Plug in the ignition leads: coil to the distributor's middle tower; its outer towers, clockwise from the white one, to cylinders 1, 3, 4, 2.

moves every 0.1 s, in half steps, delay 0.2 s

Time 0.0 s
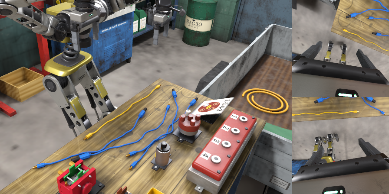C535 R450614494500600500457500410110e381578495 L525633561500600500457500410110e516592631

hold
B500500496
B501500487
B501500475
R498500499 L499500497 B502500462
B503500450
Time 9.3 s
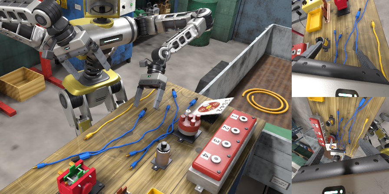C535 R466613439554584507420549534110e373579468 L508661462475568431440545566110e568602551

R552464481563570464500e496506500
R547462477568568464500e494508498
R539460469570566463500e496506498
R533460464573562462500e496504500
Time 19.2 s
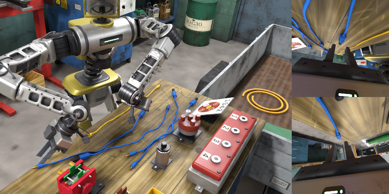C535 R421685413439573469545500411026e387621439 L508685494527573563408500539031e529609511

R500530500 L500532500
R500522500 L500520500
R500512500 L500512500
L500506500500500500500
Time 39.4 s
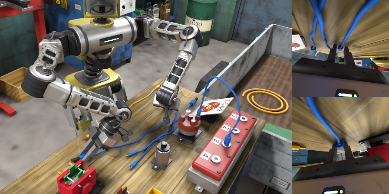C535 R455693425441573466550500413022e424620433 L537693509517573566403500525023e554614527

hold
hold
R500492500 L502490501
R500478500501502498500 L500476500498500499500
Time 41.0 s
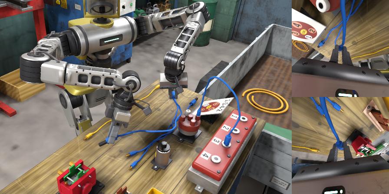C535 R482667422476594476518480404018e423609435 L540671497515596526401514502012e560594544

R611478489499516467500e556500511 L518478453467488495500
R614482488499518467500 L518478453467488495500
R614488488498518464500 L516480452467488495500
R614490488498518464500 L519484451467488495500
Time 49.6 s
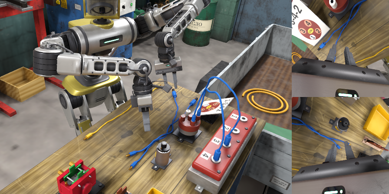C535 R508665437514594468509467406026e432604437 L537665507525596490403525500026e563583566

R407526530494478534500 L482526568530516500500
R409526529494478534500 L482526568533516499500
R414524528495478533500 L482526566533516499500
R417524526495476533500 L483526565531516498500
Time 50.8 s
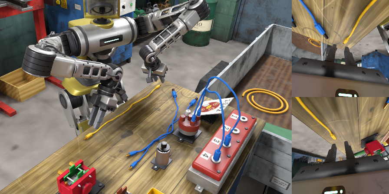C535 R459680453469582453571487431026e426604436 L528680547534583545413510548026e560589549

R493512501495484522500 L501512513522512499500
R499508497498490514500 L501508503513508499500
hold
hold
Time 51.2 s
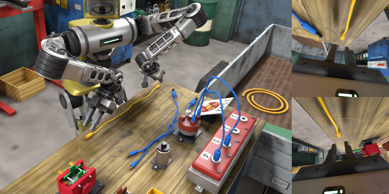C535 R455683453461574445581499441026e434606437 L527683552540573555418501557026e557594539

R499508502 L500508500
R497518501498498499500 L499518502500502500500
R498528499 L499528502499504502500
R498532499501498498500 L499534502499506502500
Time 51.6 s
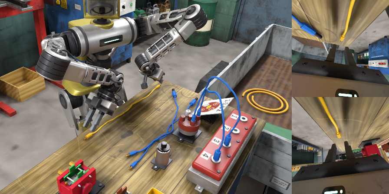C535 R455684453460573445581500442026e435607437 L527684552540573556418500558026e557595538

R498534499 L500534500
R500530500 L498530499
R500522500 L500520500
R503512499 L500512500
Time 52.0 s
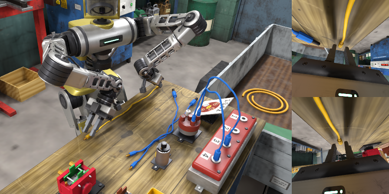C535 R455690453462573444582500443026e437611437 L527690553541573554420500560026e556601534

R500504500
L500502500
R500502500500500500474 L500502500500500500474
hold
hold
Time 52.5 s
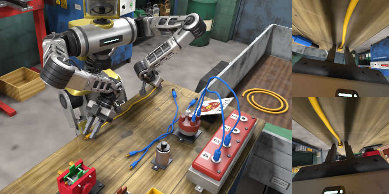C535 R455693453461573444582500443026e438613437 L527693553541573554420500560026e556603532

hold
hold
hold
hold
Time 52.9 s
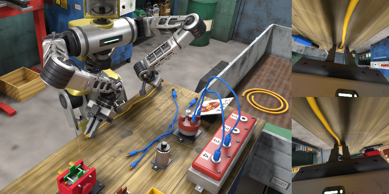C535 R455693453461573444582500443012e438613437 L527693553541573554420500560026e556603532

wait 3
R503490499 L501490498
R503476499 L501476498
R500460500501504492500e478466501 L500460496494494499500
R502452501503512484500 L499452491486490498500
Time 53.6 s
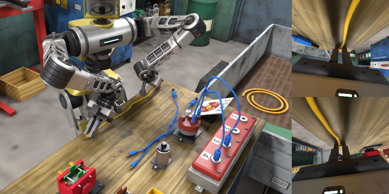C535 R455693453461573444582500443012e438613437 L527693553541573554420500560012e556603533

R509450499503518477500 L502450479477484497500
R517454496503522473500 L506454466471480496500
R525458493504522471500 L510458456469478496500
R530464491504522469500 L510462450471480496500
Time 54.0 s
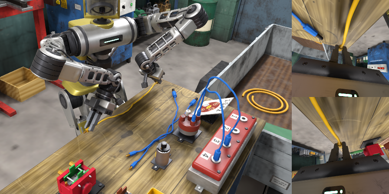C535 R456683453465578448577492437012e430606437 L527683550538578550416506554012e558593541

R537468490504522469500 L515466445471480496500e499466548
R543470486504522469500 L516468442471480496500
R548472484504524469500 L517468440469478496500
R551474483504522469500 L519470436469478496500
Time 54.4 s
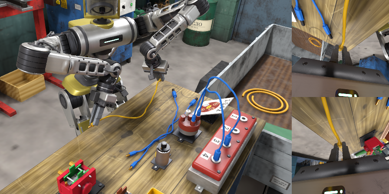C535 R462675451475586455563479425012e421602437 L529675540534587537409519538012e559585553

R554476482504522469500 L521474435469480496500
R556478480504522469500 L523476431469480496500
R559480479504522469500e499496502 L524478430469480496500
R560482478504522469500 L524480430471480496500
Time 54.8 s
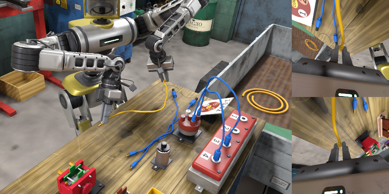C535 R473669448488591461543469415012e417601437 L533668527531592522406528518012e559581559

R562482477504522469500 L524482430471480496500e496494500
R562486477504522469500 L524484430468480497500e494494498
R562486477503522468500 L524486430469480496500e496496494
R562486477503522468500 L525488430469480496500e496500490
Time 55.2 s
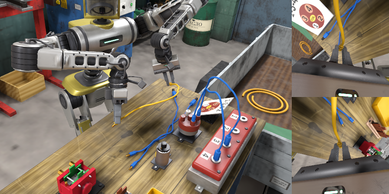C535 R485665443503594465521465409012e417601437 L538664512532595507405532497012e559580560

R562488477504522469500 L525490430469480496500e497502488
R563490475504522469500 L525490432469480496500e496502485
R560490476504522469500 L524492434469478496500e496502483
R558492477504522469500 L525494437469478496500e495502481
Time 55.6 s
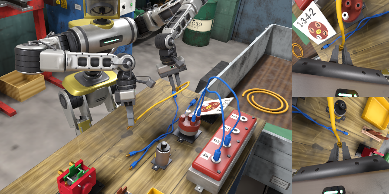C535 R499662438518592466497466406012e420603436 L543661497534593490408531476012e558580558

R555492478504524469500 L523496440468480497500e495504481
R552494479504524469500 L522498444468480497500
R549496482503522468500 L520498448469480496500
R545498482503522468500 L519500451471480496500
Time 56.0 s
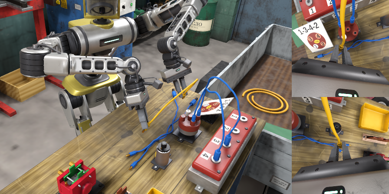C535 R511660432532588464474472408012e423605436 L548660483539589476415526455012e557581554

R540500482504522469500 L518502458471480496500
R537500485504522469500 L516504463469480496500
R529502488504522469500 L513506469469480496500
R522504490504522471500 L510508476471480496500
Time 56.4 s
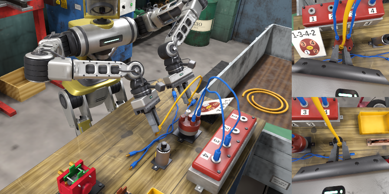C535 R521660428545580460453483413012e426609435 L552660472546581464423516438012e556583550

R514508493502518475500 L508508486475482498500e514528488
R505508498502514479500 L504508495479486498500e516528494
R500506500503508488500
L500500500496498498500
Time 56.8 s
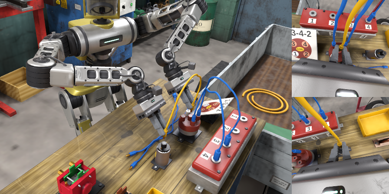C535 R526661426554570454438496421012e427614434 L555661467554571455433503426012e557587546

R500500500 L500500500
hold
hold
hold
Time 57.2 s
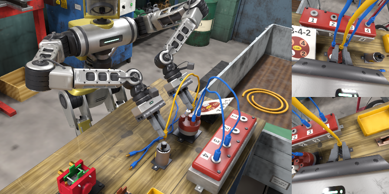C535 R526662426556568453436500424012e426615434 L555662467556568453436500423012e558588546

R500510500 L499508502
R503518499 L499516502499500497500
R503520499 L499518502
R502514501499500497500 L500514500
R500512500e502500501 L500514500
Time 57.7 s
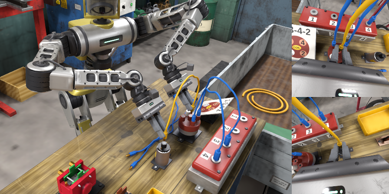C535 R526663426556568453436500424012e426616434 L555663467556568453436500423012e558589545

R498516499500500500500 L500514500
R500514500 L499514502
R500516500 L499514502502500501500
L499510502
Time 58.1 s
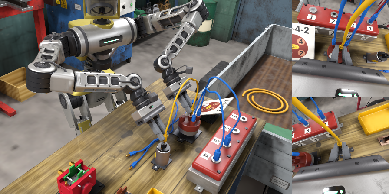C535 R526666426557567453436501424012e426617434 L555666467557567452436500423012e559591544

hold
hold
R498516499503500503500 L498514504503500503500
R497526501 L498524504505500504500
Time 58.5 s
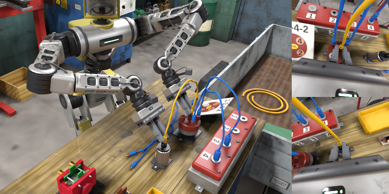C535 R526668426557567453436500423012e426618434 L555668467557567452436500423012e559592543

R495534502504502506500 L499530506507500505500
R492538503505502509500 L498532510508500506500
R490550502508500512500 L497542512512500507500e512528497
R490558504509500515500 L497550512513500510500e516534498
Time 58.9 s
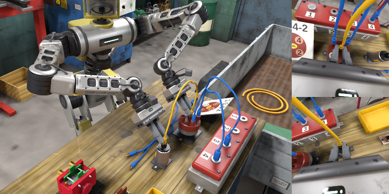C535 R526669426557567452435501424012e427619434 L555669467557567452436500423012e559593543

R488564503511502515500 L496554514e510530496
R488568503 L498558514515500511500
R488570503513502516500
R488564503511500515500 L496554514515498511500
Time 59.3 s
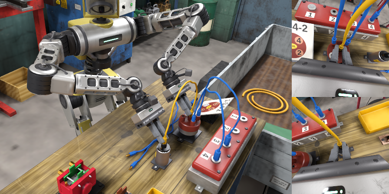C535 R526669426557567452435500424012e427619434 L555669467557566452436500424012e561596543

R493536501507500509500 L499530508510498507500
R498508499503500503500 L499506502505498504500
R500498500502500501500 L500500500504498502500
R500496500 L500498500502500501500
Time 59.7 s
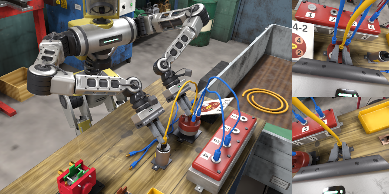C535 R526669426557567452436500424012e427619434 L555669467557566452436500423012e561596543

R499506502501500503500 L499506502503500503500
R497514501503500503500e508498501 L500512504503500503500
R497512501e502494501
R497508501501500503500 L498508504
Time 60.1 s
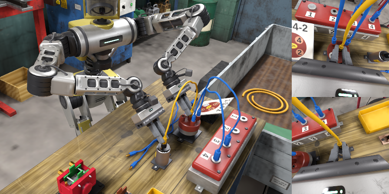C535 R526669426556568453435500424012e426619434 L555669467557567453436500423012e561596544

hold
hold
R500500500500500500500 L500500500500500500500
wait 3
R500500500500500500510 L500500500500500500510
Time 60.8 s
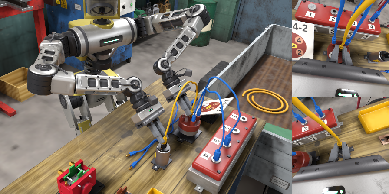C535 R526669426556568453436500424012e427618434 L555669467557567453436500423012e561596544

R500500500500500500509 L500500500500500500509
hold
hold
hold
R493496506502500501500 L493496506502500501500
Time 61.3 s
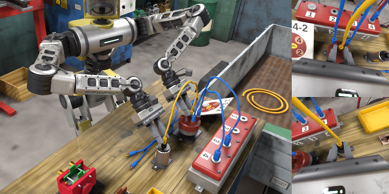C535 R526669426556568453436500424021e427618434 L555669467557567453436500423021e561596544

R484490513 L486490513
R474478521501496507500 L475478524507502503500
R467466527500492515500 L466466529513506505500
R464464528499486523500 L464466534519508510500
R465474526498480530500 L468474539525510513500e498470530
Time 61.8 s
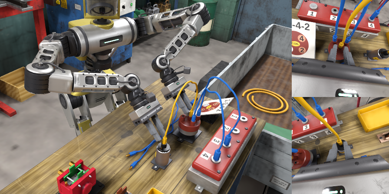C535 R523667429555569454436500423021e424617434 L552667470556569454436501424021e561594545

R466484523499478532500 L473482543527512514500e502476531
R470488520499480532500 L479488545526512515500e506484533
R472494514499480532500 L484496548528512516500
R476500511499478532500 L488502549529512514500
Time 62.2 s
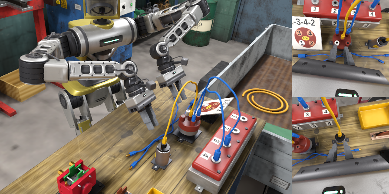C535 R516661434546579460448488415021e422609435 L545660478546580462430508429021e561588551

R476506509499478532500 L489506552529512514500
R477510508499480532500 L492508553527512514500
R479514504499480532500 L496512555527512514500
R481516503499478532500 L498518556529512514500
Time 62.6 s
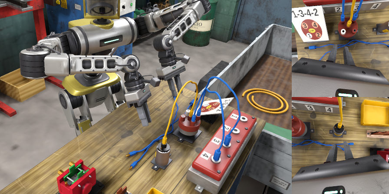C535 R510660437532588466466477409021e423605436 L542660489534591476423513438021e563588557

R482518501499478532500e527490507 L501520555529512514500
R482520501499480532511 L502520555527512514510
R485522500497480532500 L504522556527510514500
R486524498499478532500 L504524556529510514500
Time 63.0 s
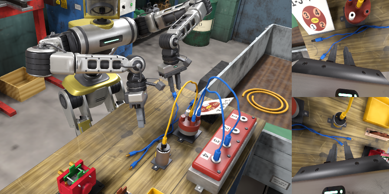C535 R506663438516594469487471405021e428604437 L542663500523597493416516449021e566591563

R487526495499478532500 L505524554529512514500e509512515
R487526495499480532500 L505524554527512514500
R487524495497480532500 L508524553527512514500
R490524493497480532500 L508526551527512514500
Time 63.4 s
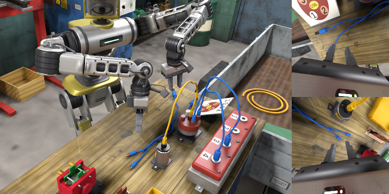C535 R503668438500595470507470405032e434604438 L542668511514599509411517458031e569594567

R492526492499478532500 L508526547529512514500
R492526492499478532500 L509524545529512514500
R495524491499478532500 L507524544527512514500
R495522491499480532500 L506524542527512514500
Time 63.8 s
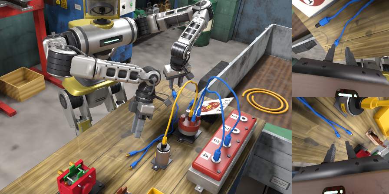C535 R500674436480592467531474408032e442606440 L544673523505595530405514471031e571599569

R496520490497480532500 L507522535527512514500
R498520490497478532500 L506520531528512512500
R499518491499478532500 L504518526528512512500
R502516490499480532500e542512524 L503516523527512514500e496512468
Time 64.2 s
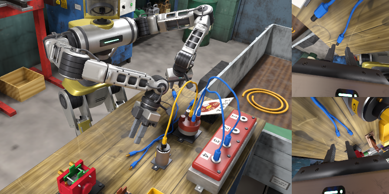C535 R499678434464586463550484415032e451609443 L546678532499588548402509482031e573603567

R501514492499482528500 L503514514523510512500e496512468
R500512496498484521500 L501510507519508510500
R498508499499490513500 L499508502
L498504499504502502500
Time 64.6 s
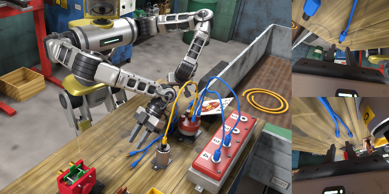C535 R499682432452576456564497423032e460612447 L547682537496576564400502491031e572607561

L500500500
hold
hold
hold
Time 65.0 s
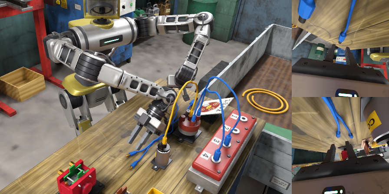C535 R499683432449573454568500426032e462613449 L547683537496573568400500494031e572608558

R497508501500506500497 L500508500
R497518503501512498500 L499518502500502500500
R498530506501514498500 L499528502
R498534504500514500500 L500534500500502500500
R499534502 L500534500
